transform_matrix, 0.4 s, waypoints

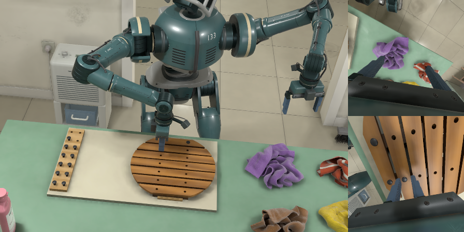R 387 -163 842, 0 0 -100, 97 -24 0, 27. L 437 338 1018, 0 0 -100, 0 100 0, 110. Base. Camera 1766 -457 2218, -73 18 -66, 18 98 6
right matrix: 0.240 0.971 0.004 0.387 0.971 -0.240 -0.004 -0.163 -0.003 0.005 -1.000 0.842; gripper: 0.027
left matrix: -1.000 0.000 0.000 0.437 0.000 1.000 0.000 0.338 0.000 0.000 -1.000 1.018; gripper: 0.110
base: 0.000 0.000 0.000

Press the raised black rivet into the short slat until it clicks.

right matrix: 0.240 0.971 0.004 0.400 0.971 -0.240 -0.005 -0.167 -0.004 0.005 -1.000 0.835
